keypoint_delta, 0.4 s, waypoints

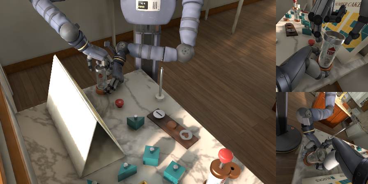R -171 655 928, -1 100 0, 99 1 15, 60, tips 15 9 124, 24 84 126, 6 84 126, -10 40 66, -21 39 59. L -164 768 930, -65 67 -36, -45 5 89, 58, tips 15 -10 124, 24 -84 125, 7 -83 125, -10 -43 56, -22 -42 51. Base. Camera 787, 0 65 76, 100 0 0

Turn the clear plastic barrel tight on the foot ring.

R500500500536500441467499560t500499500i500500500m500501500r500500501l500499500 L501500500505499487492500513t501470495i499514499m500515496r500500500l500500500 B500500500
